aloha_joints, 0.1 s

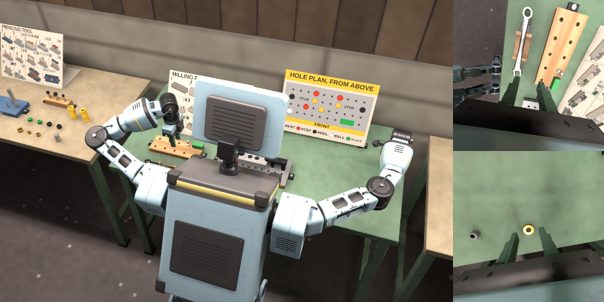R joints 120 55 -86 50 87 -92 -95, 593 -566 37, 0 -1 -100, 100 0 0, 42. L joints 141 74 -85 127 -71 105 -35, 375 336 167, 0 0 -100, 100 -1 0, 36. Torso joints 349. Base. Camera -751 -342 1468, 64 25 -73, 33 -94 -4
[2.453, 1.291, -1.477, 2.216, -1.232, 1.840, -0.603, 0.33, 2.090, 0.964, -1.498, 0.878, 1.519, -1.598, -1.656, 0.38, 0.349, 0.000, 0.000, 0.000]

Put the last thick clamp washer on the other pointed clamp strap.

[2.453, 1.290, -1.477, 2.215, -1.232, 1.840, -0.602, 0.33, 2.060, 0.958, -1.494, 0.870, 1.518, -1.571, -1.659, 0.38, 0.348, 0.000, 0.000, 0.000]
